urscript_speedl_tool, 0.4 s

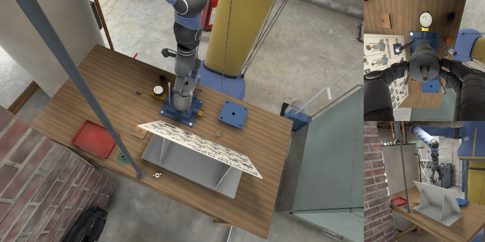R 52 689 477, 5 100 0, 40 -2 92, 72, tips 0 -49 176, 15 46 175, -15 46 177. Base. Camera 900, 5 91 42, 100 -6 0

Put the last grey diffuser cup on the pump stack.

speedl(in_tool([0.003, 0.001, 0.010, 0.00, 0.00, 0.00]), a=5)
rq_move(161)
set_thumb([0.000, 0.003, -0.003])
set_index([0.000, 0.000, 0.000])
set_middle([0.000, 0.000, 0.000])
set_base([0.000, 0.000, 0.000])
